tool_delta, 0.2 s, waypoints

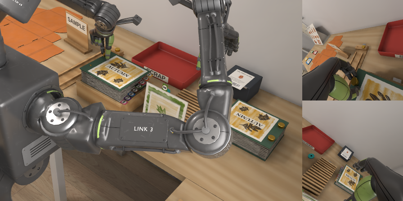R 201 527 880, -1 100 1, 60 0 80, 96, tips 15 -12 123, 21 106 124, 4 106 125, -13 107 122, -28 104 102. L -112 718 1180, 0 100 -1, 26 -1 -96, 25, tips 15 -27 124, 24 -68 125, 6 -66 125, -10 -43 56, -22 -42 51. Base. Camera 1632, 4 62 79, 100 -7 0

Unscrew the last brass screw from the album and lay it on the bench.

R500500500 L500499500501500552501t500500500i500501500m500499500r500501504l500501504 B500500500
